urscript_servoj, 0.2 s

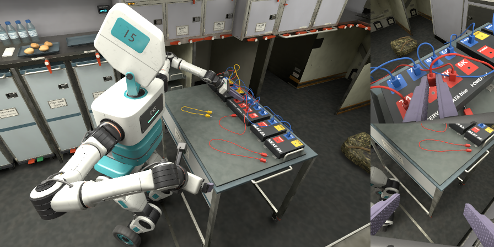R joints 136 67 -118 100 -40 78 126, 429 -228 1066, 6 62 -78, 99 -10 0, 128. L joints 90 112 -101 116 -130 28 43, 455 589 911, 81 22 -54, 26 -97 1, 15. Torso joints 286. Base. Camera 584 -690 1728, -29 71 -64, 92 39 1
servoj([2.3750, 1.1778, -2.0675, 1.7476, -0.6967, 1.3640, 2.1993]) # right
rq_move(0) # right
servoj([1.5663, 1.9618, -1.7667, 2.0261, -2.2685, 0.4966, 0.7423]) # left
rq_move(225) # left
set_torso([0.286])
set_base([0.000, 0.000, 0.0000])

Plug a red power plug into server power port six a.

servoj([1.5678, 1.9607, -1.7780, 2.0266, -2.2852, 0.4927, 0.7536]) # left
rq_move(255) # left
